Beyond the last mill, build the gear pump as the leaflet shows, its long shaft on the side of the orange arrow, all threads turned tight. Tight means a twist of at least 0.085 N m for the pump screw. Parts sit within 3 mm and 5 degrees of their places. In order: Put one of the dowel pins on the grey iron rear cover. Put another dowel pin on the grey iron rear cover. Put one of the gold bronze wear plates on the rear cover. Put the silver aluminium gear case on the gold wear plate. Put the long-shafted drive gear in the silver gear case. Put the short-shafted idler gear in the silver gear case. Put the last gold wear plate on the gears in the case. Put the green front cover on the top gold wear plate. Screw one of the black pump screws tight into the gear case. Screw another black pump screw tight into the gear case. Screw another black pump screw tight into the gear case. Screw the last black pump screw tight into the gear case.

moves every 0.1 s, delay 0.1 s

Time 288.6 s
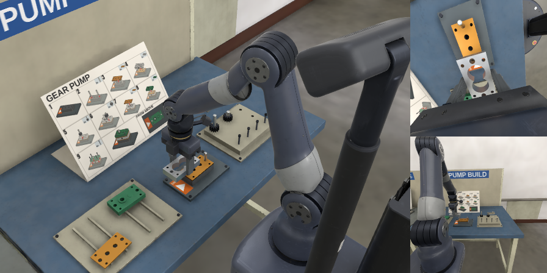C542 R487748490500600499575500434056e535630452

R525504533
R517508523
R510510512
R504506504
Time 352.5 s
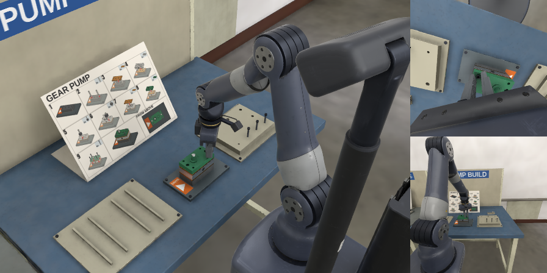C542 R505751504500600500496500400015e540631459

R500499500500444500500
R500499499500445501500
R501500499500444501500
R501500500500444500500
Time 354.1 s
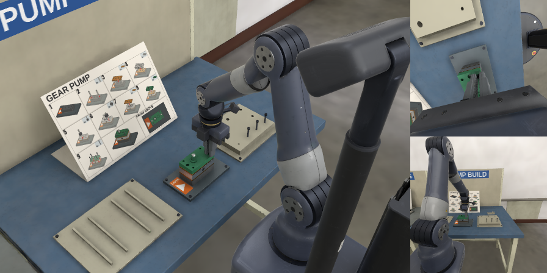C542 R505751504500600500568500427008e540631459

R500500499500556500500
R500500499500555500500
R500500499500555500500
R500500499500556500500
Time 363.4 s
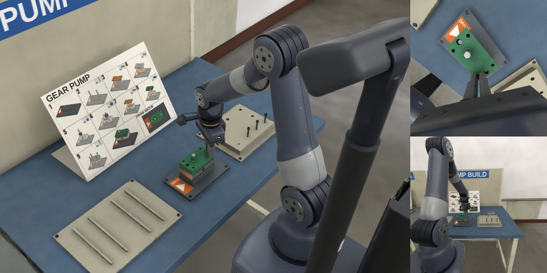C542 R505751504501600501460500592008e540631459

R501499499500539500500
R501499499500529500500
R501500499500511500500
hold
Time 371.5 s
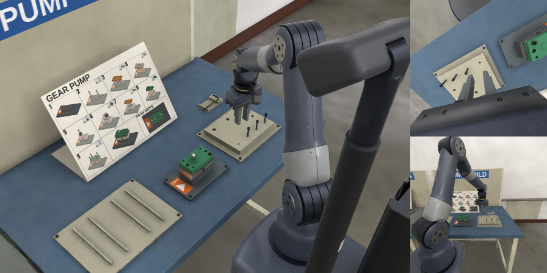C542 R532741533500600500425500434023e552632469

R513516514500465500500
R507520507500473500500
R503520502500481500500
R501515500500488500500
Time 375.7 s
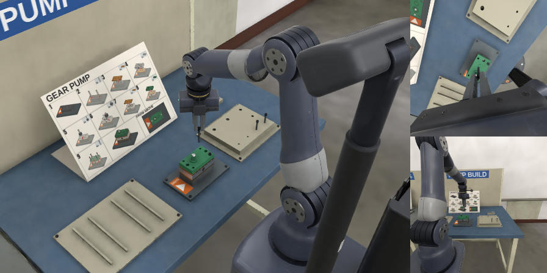C542 R495728504501600500599499515009e544627451

R480518483500470501500
R490521492500480501500
R497519497500488500500
R500510500500495500500
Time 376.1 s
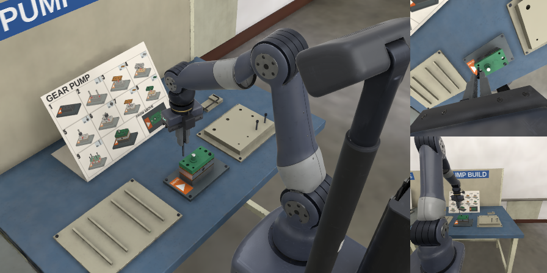C542 R485735496500600500581500558009e537629452

R501503500
hold
hold
R502502500
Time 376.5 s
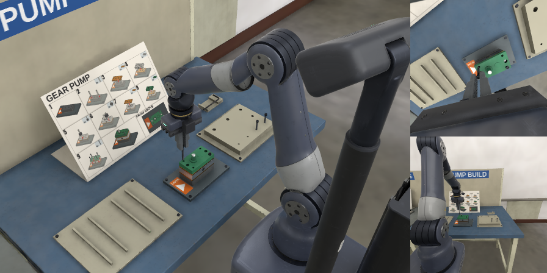C542 R485737496501600500580500561009e537629452

R503505500
R502506500
R501504500
R501502500
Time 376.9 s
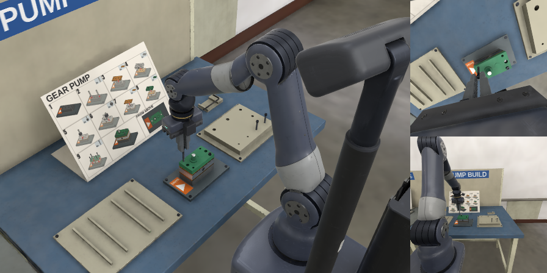C542 R485739496501600500580500560009e536630453

hold
hold
R500506500
R500512500
R500516500
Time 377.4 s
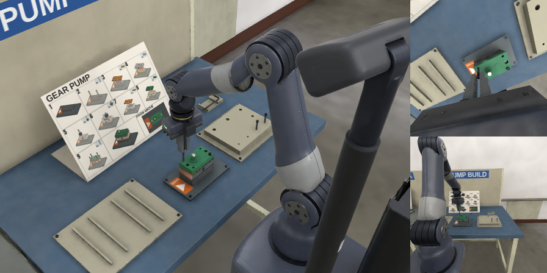C542 R485741496501600500580500560009e534631454

R501516499
R501516499
R501514500
R501511500
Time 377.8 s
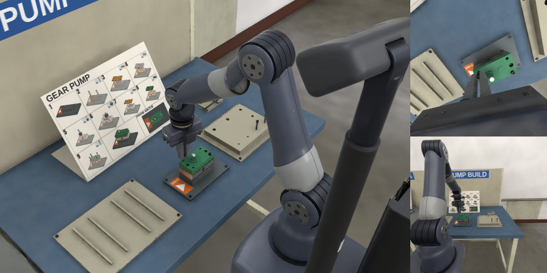C542 R485748496501600500580500560009e532632456

R501508500
R501504500
hold
hold
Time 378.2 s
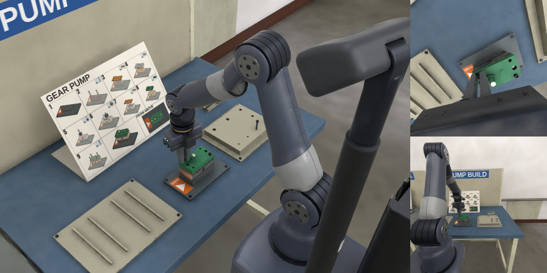C542 R485751496501600500580500560009e530633457

R500501500500523501500
R500501500500546501500
R500501500500556500500
R500501500500556500500
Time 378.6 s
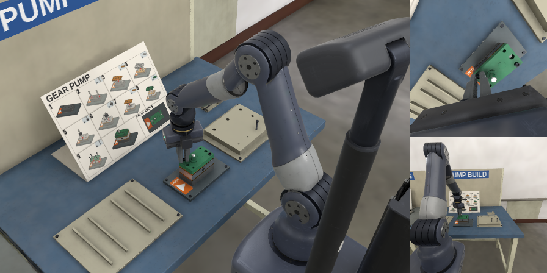C542 R485751496500600499599500511009e531634457

R500501500500556500500
R500501500500556500500
R501501500501557500500
R501500500501557500500
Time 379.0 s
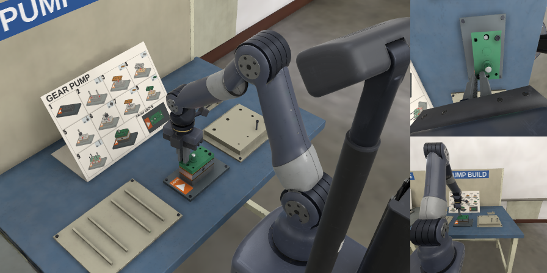C542 R485751496499600500575500434009e531633457

R501500500500557500500
R501500500500557500500
R501500500500555500500
R501500500500555500500
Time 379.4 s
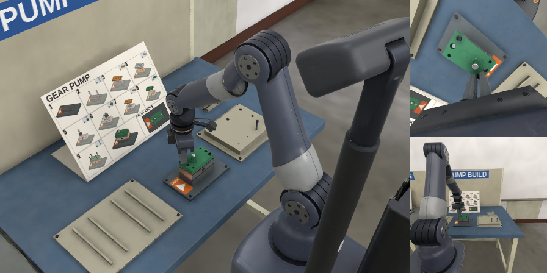C542 R485751496500600500511500401009e531633457

R501500499500555500500
R501500499500556500500
R501500499500556500500
R501500499500556500500
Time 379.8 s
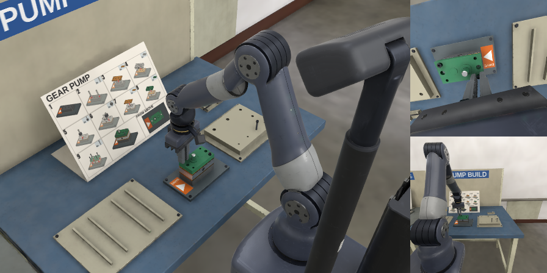C542 R485751497500600500434500425009e531633457

R501500499500556500500
R501500499500556500500
R501500499501556500500
R501500499501556500500
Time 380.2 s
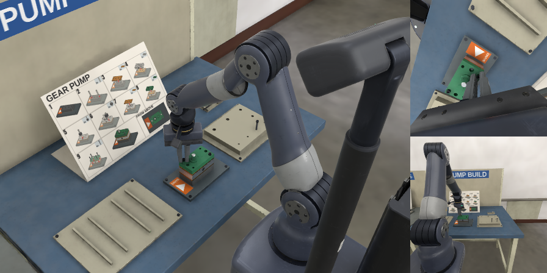C542 R485751497500600501400500510009e531633457

R500500499500555500500
R500500499500555500500
R500500499500556500500
R500500499500556500500
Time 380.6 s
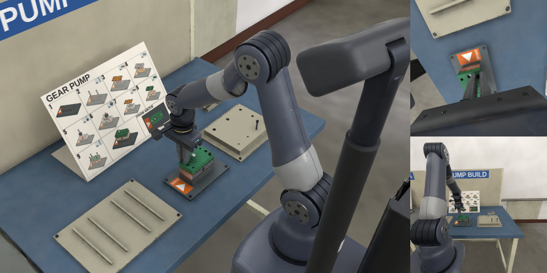C542 R485751497501600500440500580009e530634457

R500500499500556501500
R500500499500556501500
R500500499500556500500
R500500499500552500500
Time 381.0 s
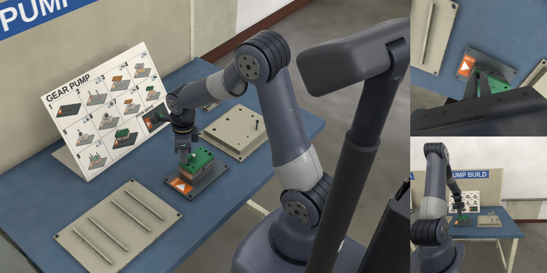C542 R485751496500600500508500600009e530634458

R500500499501533500500
hold
R500500500500502500500
hold
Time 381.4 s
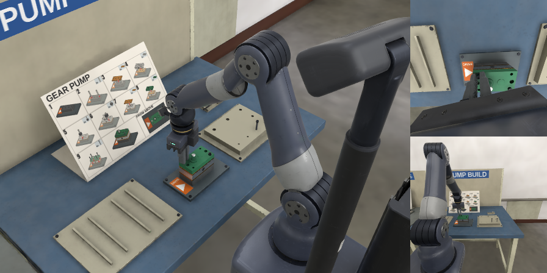C542 R485751496501600500547500588009e530634457

R500500500500496500510
R500500500500476501505
R500500500500456501500
R501499500500446500500
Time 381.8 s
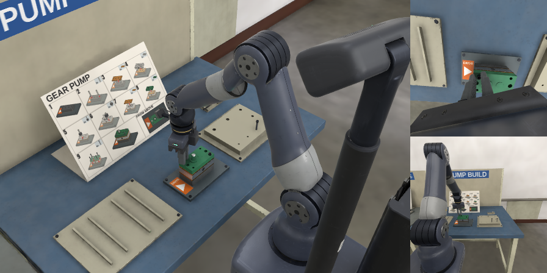C542 R485751496500600500515500599014e530634457

R501499499499445500500
R500499500499444500500
R501500500500445500500
R501500500500444500500
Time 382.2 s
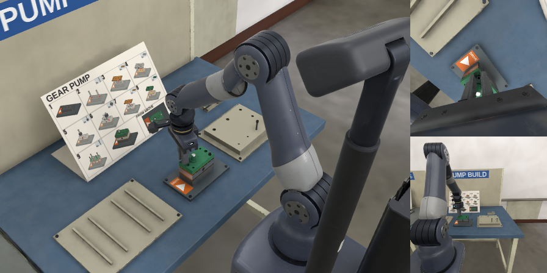C542 R485751496500600500437500578014e530634457

R501499500500444500500
R501499500500444500500
R501499500499445500500
R501499502500444500500
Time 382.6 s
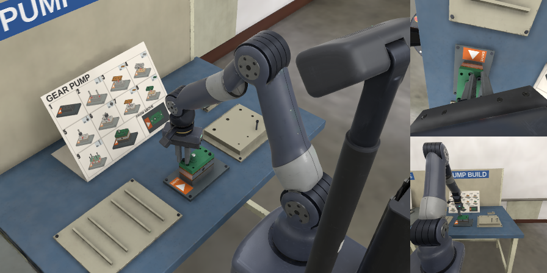C542 R485751496500600501401500516014e530633457

R501500500500444500500
R500500500500444500500
R500499500499444500500
R501499500500444500500
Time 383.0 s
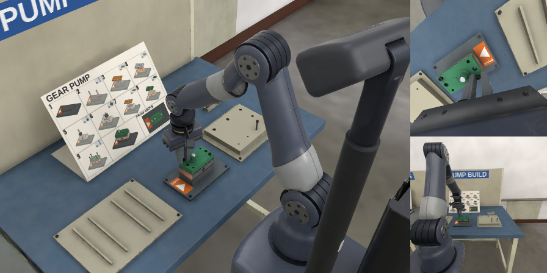C542 R485751496500600500429500429014e530633457

R501500500500444500500
R501500500500444500500
R501499500499445500500
R501499499500445500500
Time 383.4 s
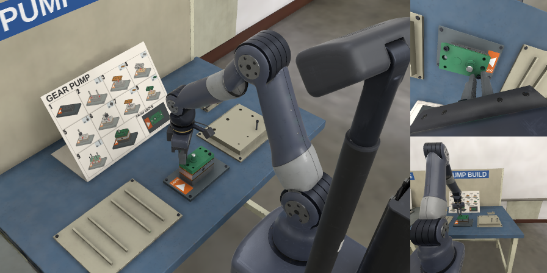C542 R485751496500600500495500400014e531633457

R501499500500444500500
R501499500500444500500
R501500500500444500500
R500500499500444500500
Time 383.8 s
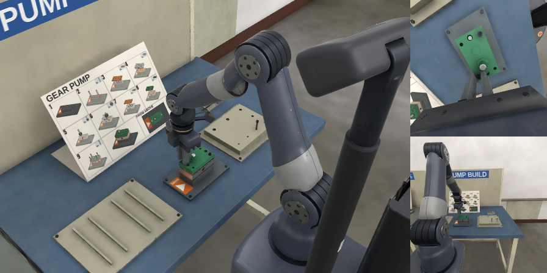C542 R485751496500600500578500437014e531633457

R500499500499445500500
R501499500499444500500
R501500500500445500500
R501500500500444501500
